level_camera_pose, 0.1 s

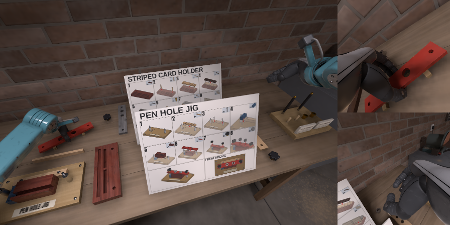R 332 267 435, -45 71 54, 77 0 64, 7, tips 17 31 107, 18 63 108, 6 43 74. L -463 556 415, 0 100 0, 63 0 -78, 42, tips 15 -18 125, 21 -75 126, 4 -75 126. Base. Head 0 45. Camera 1441, 0 70 71, 100 0 0
R583567359455571554577500564007t500500500i500500500m500500500 L384639354500600500563500422042t500500500i500500500m500500500 B500500500 E500500

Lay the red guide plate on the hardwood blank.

L384639354500600500563500422033t500495500i500503500m500506500
